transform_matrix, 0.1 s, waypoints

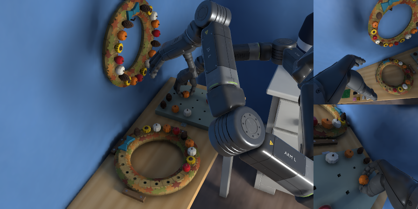R 541 -434 49, 0 0 -100, 96 27 0, 30, tips 15 23 124, 24 68 126, 6 68 126, -10 41 66, -21 39 60. L 500 -13 481, 0 0 -100, -100 0 0, 96, tips 15 12 123, 21 -106 124, 4 -106 125, -13 -107 122, -28 -104 102. Base. Camera 315 853 1139, 21 -72 -66, -97 -23 -5
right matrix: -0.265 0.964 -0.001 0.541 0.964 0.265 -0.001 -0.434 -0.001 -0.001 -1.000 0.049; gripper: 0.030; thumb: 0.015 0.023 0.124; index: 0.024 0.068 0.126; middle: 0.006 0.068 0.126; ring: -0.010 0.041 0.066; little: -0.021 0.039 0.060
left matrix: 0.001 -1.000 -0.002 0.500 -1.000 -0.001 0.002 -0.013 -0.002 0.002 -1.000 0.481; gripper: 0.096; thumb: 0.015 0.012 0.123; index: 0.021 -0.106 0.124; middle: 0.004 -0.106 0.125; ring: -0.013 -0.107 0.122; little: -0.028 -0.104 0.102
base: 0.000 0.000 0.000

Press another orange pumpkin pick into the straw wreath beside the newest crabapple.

right matrix: -0.264 0.965 0.001 0.541 0.965 0.264 -0.005 -0.434 -0.005 0.000 -1.000 0.049; gripper: 0.014; thumb: 0.015 0.026 0.124; index: 0.024 0.065 0.125; middle: 0.006 0.063 0.126; ring: -0.010 0.041 0.065
left matrix: 0.001 -1.000 -0.001 0.500 -1.000 -0.001 0.001 -0.013 -0.001 0.001 -1.000 0.481
base: 0.000 -0.001 0.000
